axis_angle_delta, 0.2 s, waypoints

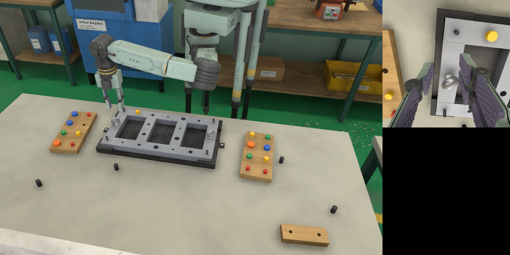R 641 -186 107, -1 1 -100, -39 92 1, 36. Base. Camera 1337 519 806, -67 -35 -66, -47 88 1

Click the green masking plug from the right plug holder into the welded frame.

position: 4.0 -3.4 -0.2; rotation: -0.77 -0.63 -0.02 0.6
base: 0.0 0.0 0.0
